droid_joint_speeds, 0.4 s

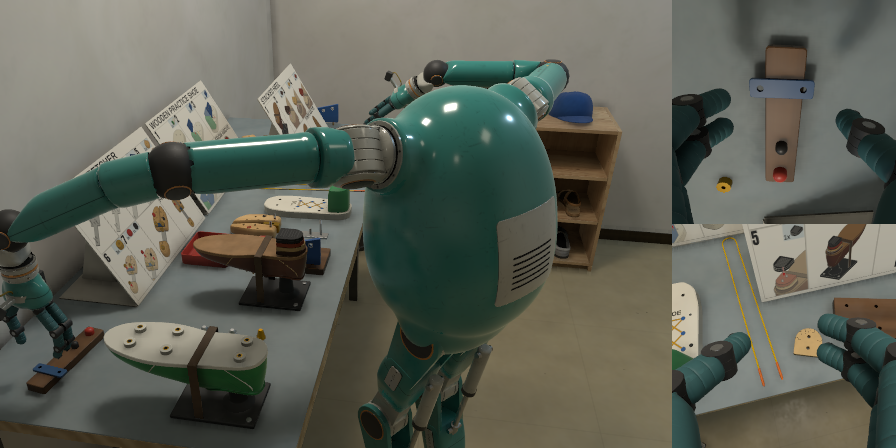R joints 44 83 -37 119 69 -42 114, 522 -262 220, 67 38 -64, 49 -87 0, 47, tips 0 -33 145, 12 32 147, -12 32 146. L joints 63 94 -108 41 -39 67 -20, 268 784 89, -1 0 -100, 85 53 0, 75, tips 0 47 146, 12 -45 147, -12 -45 147. Torso joints 487. Base. Camera -790 937 834, 68 -55 -48, -63 -78 0

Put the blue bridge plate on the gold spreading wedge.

[0.00, 0.00, 0.00, 0.00, 0.00, 0.00, 0.00, 0.62, 0.000, 0.000, 0.000, 0.000, 0.000, 0.000, 0.000, 0.000, 0.000, -0.20, -0.12, 0.04, -0.11, 0.17, -0.07, -0.06, 0.40, 0.000, 0.000, 0.000, 0.000, 0.000, 0.000, 0.000, 0.000, 0.000, 0.000, 0.000, 0.000, 0.000]
